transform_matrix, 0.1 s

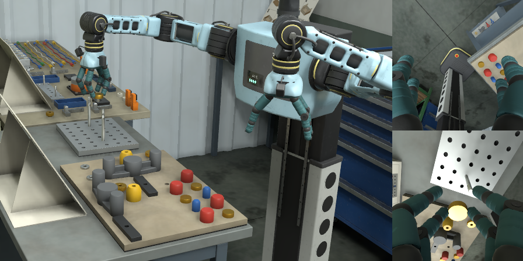R 372 -514 202, 0 1 -100, -100 -9 0, 39, tips 19 -27 131, 19 28 131, -19 22 135, -19 -21 135. L 433 316 334, 0 0 -100, 57 -82 0, 112, tips 19 66 131, 19 -66 131, -19 -66 131, -19 66 131. Base. Camera 1522 1199 831, -64 -68 -35, -74 67 5
right matrix: 0.092 -0.996 0.002 0.372 -0.996 -0.092 0.009 -0.514 -0.009 -0.003 -1.000 0.202; gripper: 0.039; thumb: 0.019 -0.027 0.131; index: 0.019 0.028 0.131; middle: -0.019 0.022 0.135; ring: -0.019 -0.021 0.135
left matrix: 0.824 0.567 0.000 0.433 0.567 -0.824 -0.001 0.316 -0.001 0.000 -1.000 0.334; gripper: 0.112; thumb: 0.019 0.066 0.131; index: 0.019 -0.066 0.131; middle: -0.019 -0.066 0.131; ring: -0.019 0.066 0.131
base: 0.000 0.000 0.000

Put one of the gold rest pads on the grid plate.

right matrix: 0.238 -0.971 0.000 0.362 -0.971 -0.238 0.001 -0.589 -0.001 -0.001 -1.000 0.212; middle: -0.019 0.009 0.132; ring: -0.019 -0.010 0.132
left matrix: 0.824 0.567 0.000 0.433 0.567 -0.824 -0.001 0.316 -0.001 0.001 -1.000 0.334
